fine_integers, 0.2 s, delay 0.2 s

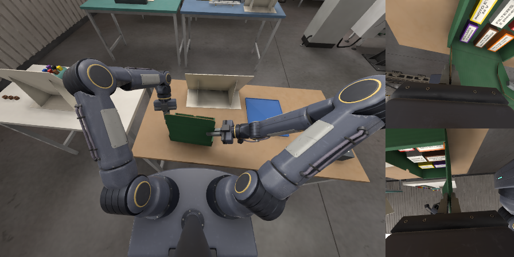R 353 -85 184, 18 89 -42, -98 19 -2, 6. L 422 136 181, -55 -4 -83, 7 -100 0, 2. Base. Head 0 60. Camera 39 -1 776, 50 0 -87, 0 -100 0
35264,-8520,18407,-13561,16216,8377,626,42161,13624,18067,29834,1037,-9031,223,0,0,0,10,10501

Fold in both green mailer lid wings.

35177,-8133,18347,-13659,16136,8462,47,42276,14947,19005,27957,6628,-8488,2224,3,-7,-1,13,10500
